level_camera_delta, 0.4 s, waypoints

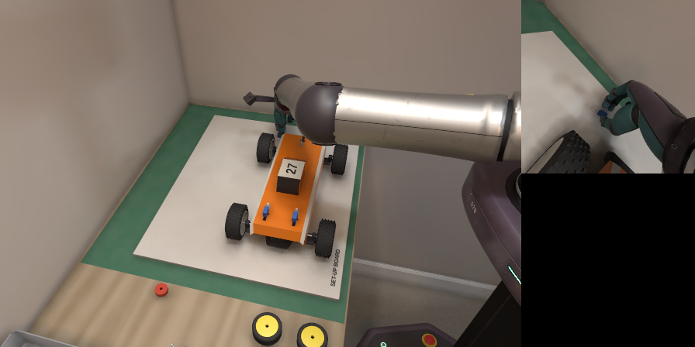R 44 726 946, 0 100 0, -1 0 100, 15, tips 15 34 123, 23 63 125, 6 64 124, -10 40 65, -21 39 58. Base. Camera 759, -2 69 72, 100 2 0

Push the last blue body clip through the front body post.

R500509499500500500495t500502501i500496500m500495501r500500502l500500501 B500500500
